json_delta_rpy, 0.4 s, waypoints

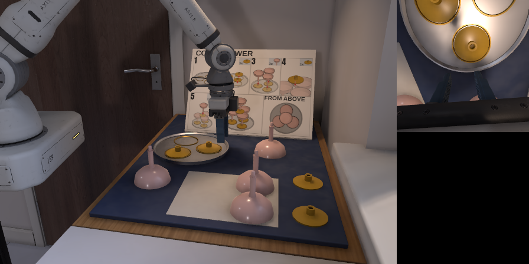R 592 136 72, 4 0 -100, 22 98 1, 40. Camera 582 -761 422, -6 93 -35, 100 6 -2

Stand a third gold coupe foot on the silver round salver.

{"arm": {"position": {"x": 131.5, "y": -103.3, "z": 17.6}, "rotation": {"roll": -2.7, "pitch": -11.4, "yaw": -21.0}}}
